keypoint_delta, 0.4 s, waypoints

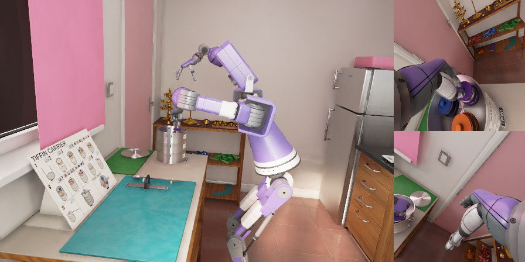R -64 144 1968, 0 100 0, -99 0 10, 96, tips 15 -12 123, 21 106 124, 4 106 125, -13 107 122. L -98 423 1762, 0 100 0, 41 0 -91, 2, tips 15 -35 124, 16 -58 126, 6 -45 62, -10 -43 56. Base. Camera 623, 1 24 97, 100 -6 0

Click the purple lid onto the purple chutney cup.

L494510501503499503506499495t501489497i502511497m500501501r500500500 B500500500
